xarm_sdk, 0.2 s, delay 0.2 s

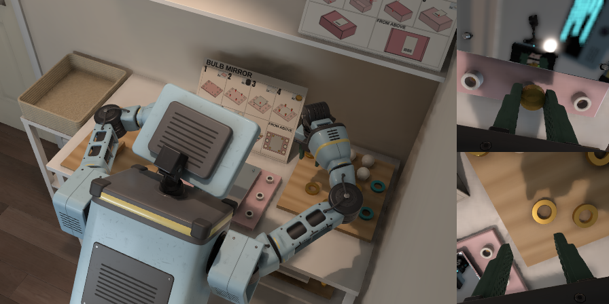R 594 -278 168, 0 -5 -100, -18 -98 5, 50. L 477 91 90, 0 1 -100, -100 4 0, 27. Base. Camera -596 -493 1470, 62 27 -74, 42 -91 2
right.set_servo_cartesian([593.6, -278.4, 168.5, 177.4, -0.6, -10.3])
right.set_gripper_position(390)
left.set_servo_cartesian([477.0, 91.1, 90.4, -179.9, 0.6, -92.2])
left.set_gripper_position(205)
base.move(0.0, 0.0, 0.0)

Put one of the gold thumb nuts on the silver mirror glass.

right.set_servo_cartesian([593.6, -278.5, 168.5, 177.4, -0.6, -10.3])
left.set_servo_cartesian([527.1, -14.5, 92.4, -179.4, 0.3, -92.2])
left.set_gripper_position(3)
base.move(0.0, 0.1, 0.0)
